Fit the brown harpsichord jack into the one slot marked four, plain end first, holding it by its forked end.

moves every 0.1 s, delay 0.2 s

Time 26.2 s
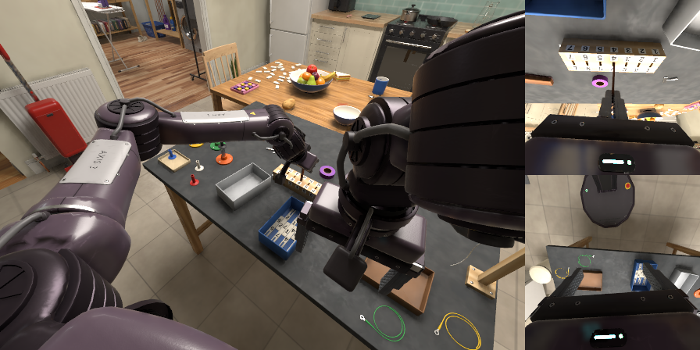C544 R528578288500600500413500550110e578484229 L536625395535578552423493563003e442552336

L501500496
L500500497499500500500
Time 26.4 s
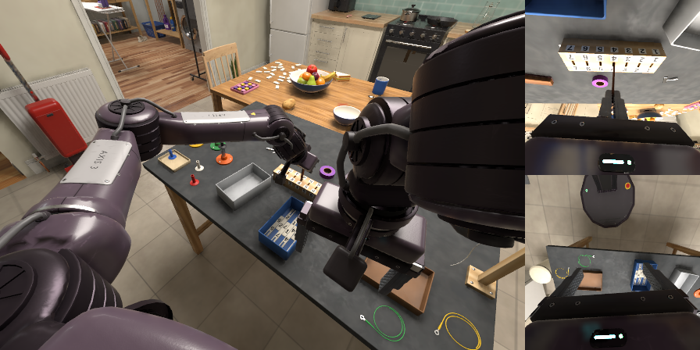C544 R528578288500600500413500550110e578484229 L536625395535578552423493563003e442552336

L499500497498500500500
L498501498497500500500
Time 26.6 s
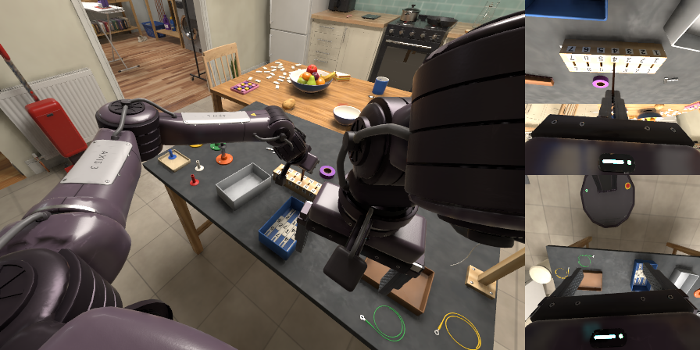C544 R528578288500600500413500550110e578484229 L536625395535578552423493563003e442552336

L499502500494500501500
L500502503492500502500
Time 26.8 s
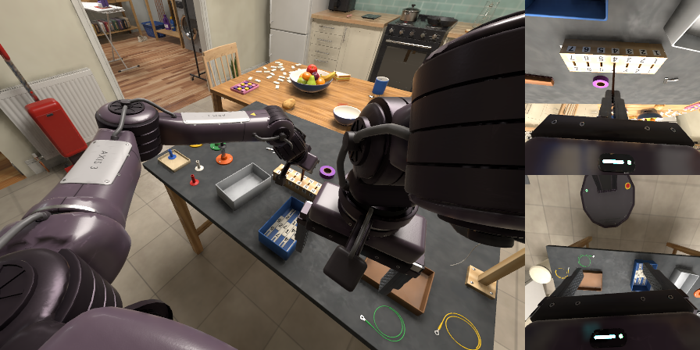C544 R528578288500600500413500550110e578484229 L536625395535578551423494563003e442552336

L500501502
L500499500
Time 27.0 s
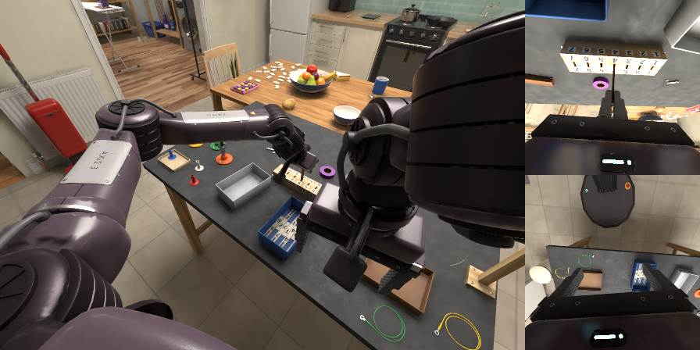C544 R528578288500600500413500550110e578484229 L536626396535581547423497564003e444552337

L500498499500500500500
hold
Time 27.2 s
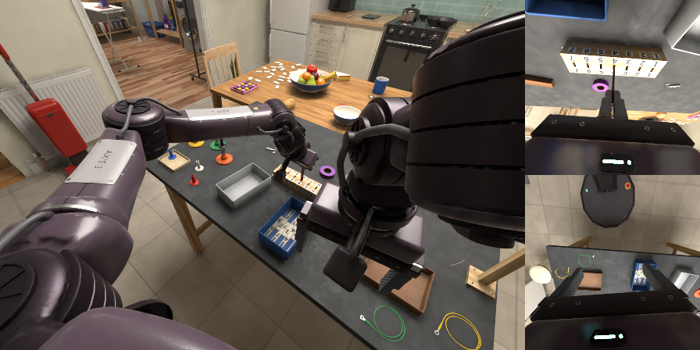C544 R528578288500600500413500550110e578484229 L536626396534583544423497564003e444552337

L500499499
L501502501497500501500
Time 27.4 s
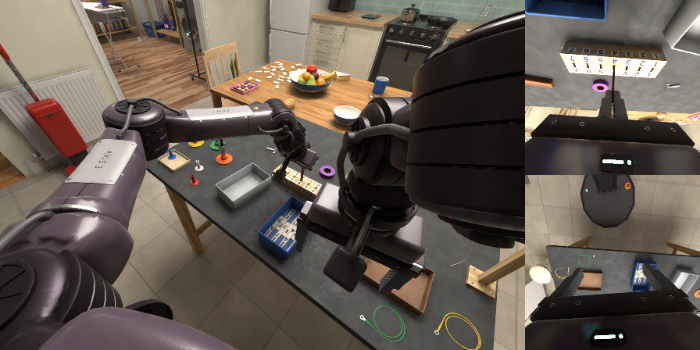C544 R528578288500600500413500550110e578484229 L536626396534583544423498564003e445552337

L502505503495500501500
L502508502497500501500
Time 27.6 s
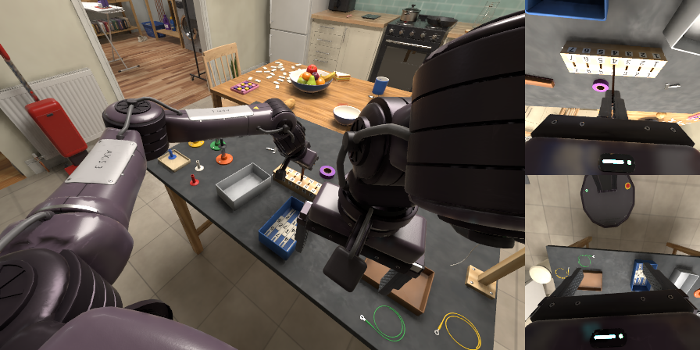C544 R528578288500600500413500550110e578484229 L536626397534583544423498564003e446552337

L501510500e506502501
L500510499
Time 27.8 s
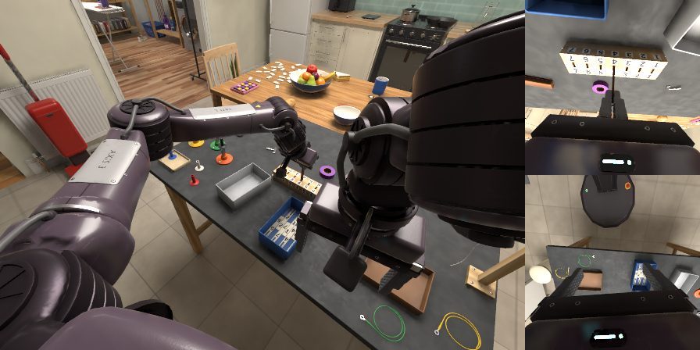C544 R528578288500600500413500550110e578484229 L536628397533585540423500564003e448553337

L500509499
L500507499
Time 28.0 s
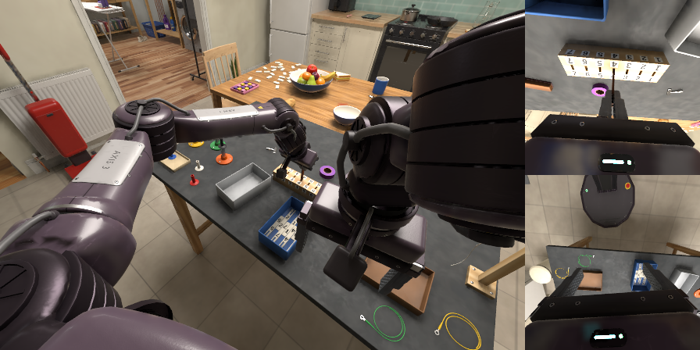C544 R528577288500600500413500550110e578484229 L536630398533585540423500564003e448552337

L500506499
hold
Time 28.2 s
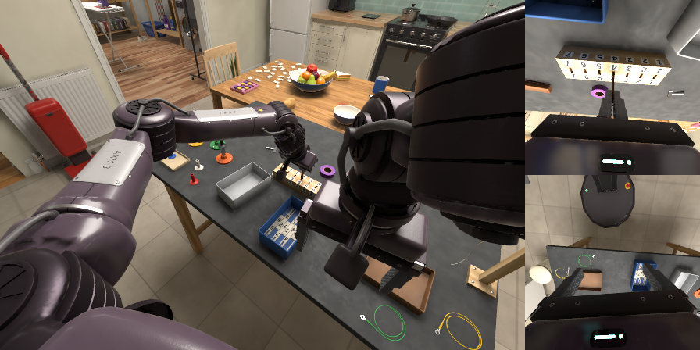C544 R528577288500600500413500550110e578484229 L536632398533585540423500564003e449553337

hold
L500501498500500500521
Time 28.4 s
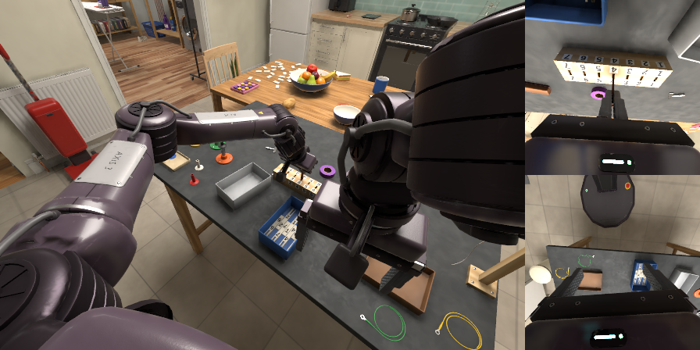C544 R528577288500600500413500550110e578484229 L536633398533585540423500564003e449554337

hold
hold
hold
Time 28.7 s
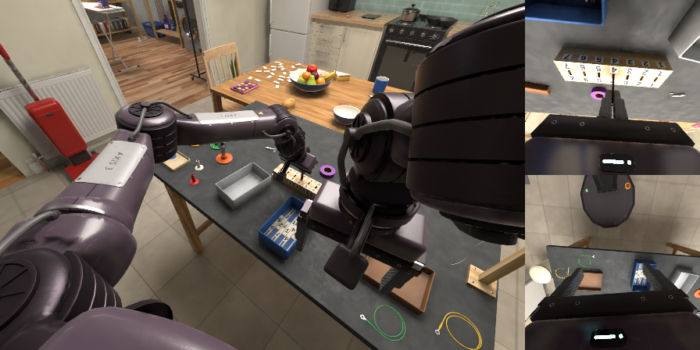C544 R528577288500600500413500550110e578484229 L536633398533585540423500564003e449554337

hold
L500498499
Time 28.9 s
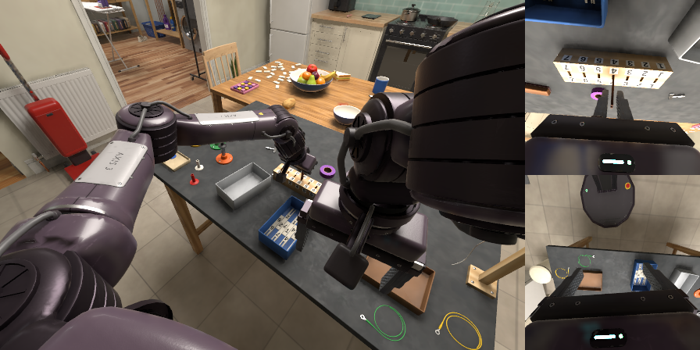C544 R528577288500600500413500550110e578484229 L536633398533585540423500564024e449554337

L499496498500500500526
L498491497
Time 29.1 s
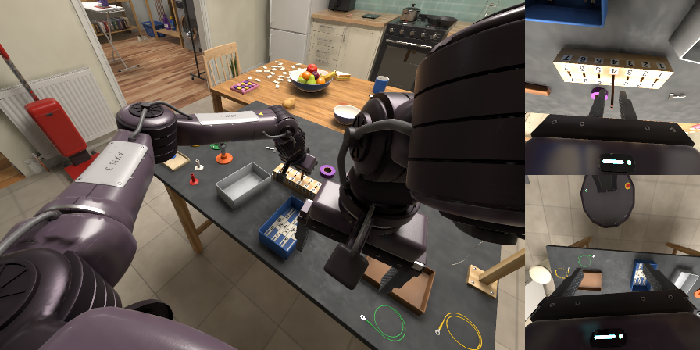C544 R528577288500600500413500550110e578484229 L536633398533585540423500564024e449554337

L497484495
L495474491
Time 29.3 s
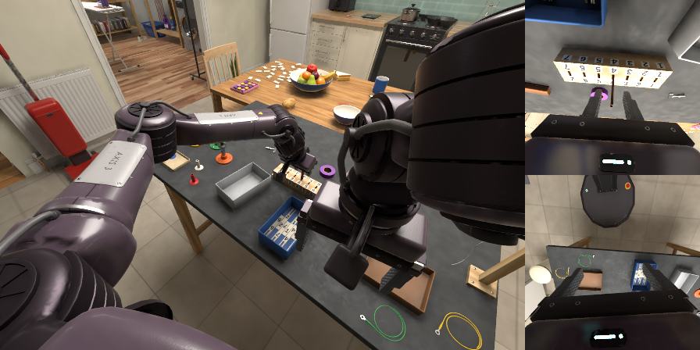C544 R528577288500600500413500550110e578484229 L536632397533586540423500564050e448553337

L492466489
L491463488
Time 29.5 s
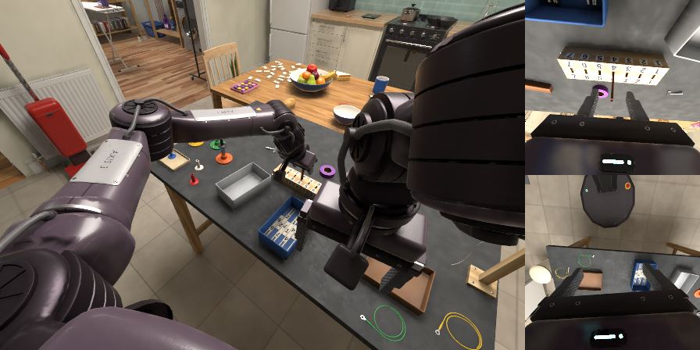C544 R528577288500600500413500550110e578484229 L535627396533585540423500564050e445551337

L491465488e490485498
L494472490e494486498
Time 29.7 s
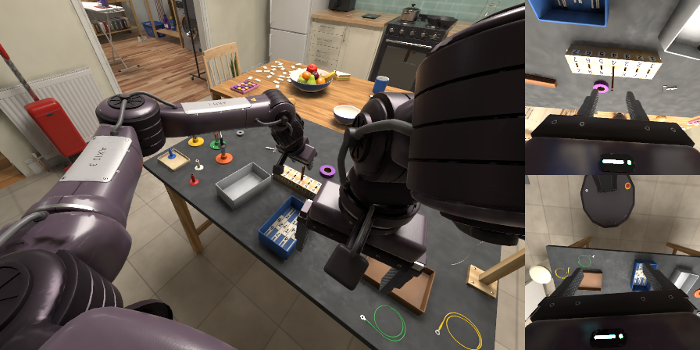C544 R528577288500600500413500550110e578484229 L533619393533585540423500564050e442548336

L496481493
L498491496
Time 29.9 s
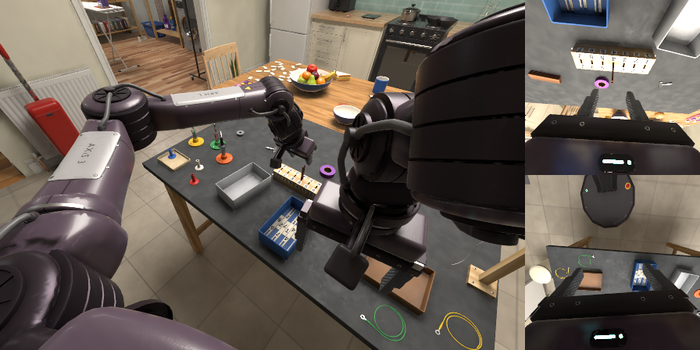C544 R529577288500600500413500550110e578484229 L531612392533585540423500564050e440545336

L500496498
hold
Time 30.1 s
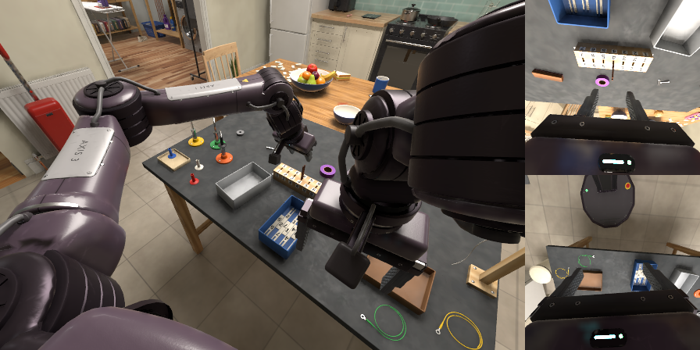C544 R529577288500600500413500550110e578484229 L531609391533585540423500564050e439544336

hold
hold
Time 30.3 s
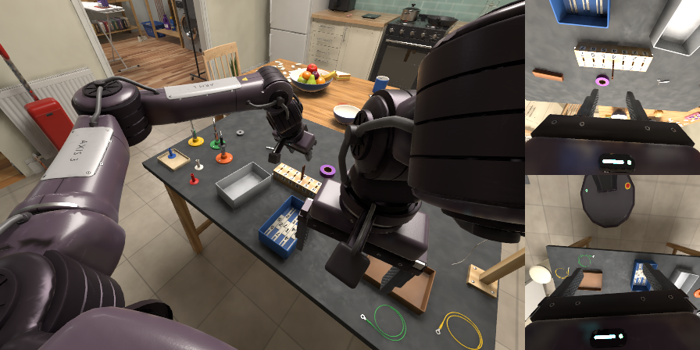C544 R529577288500600500413500550110e578484229 L531609391533586540423500564050e439544335

hold
hold
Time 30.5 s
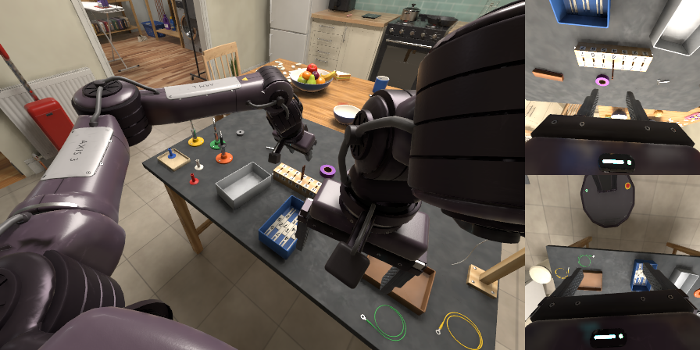C544 R529577288500600500413500550110e578484229 L531609391533586540423500564050e439544336

hold
hold
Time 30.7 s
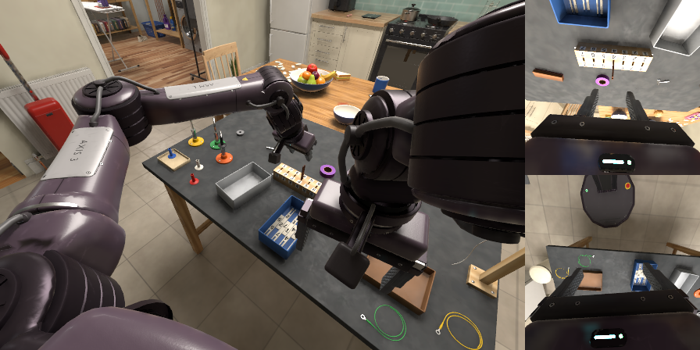C544 R529577288500600500413500550110e578484229 L531609391533586540423500564050e439544336

hold
hold
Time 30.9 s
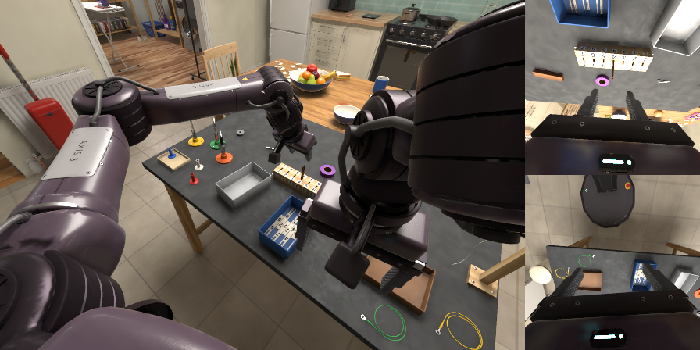C544 R529577288500600500413500550110e578484229 L531609391533586540423500564050e439544336

done
